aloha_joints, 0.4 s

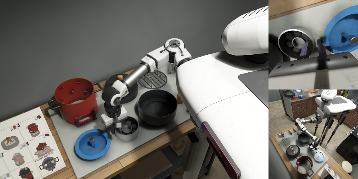R joints 1 102 -98 120 -83 77 -78, 463 360 74, 0 0 -100, -26 97 0, 26. Torso joints 679. Base. Camera -222 438 956, 71 -18 -68, -28 -96 -3
[0.014, 1.783, -1.702, 2.089, -1.449, 1.351, -1.359, 0.24, 0.679, 0.000, 0.000, 0.000]

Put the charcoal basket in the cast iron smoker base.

[0.008, 1.766, -1.729, 2.086, -1.475, 1.336, -1.361, 0.24, 0.679, 0.000, 0.000, 0.000]
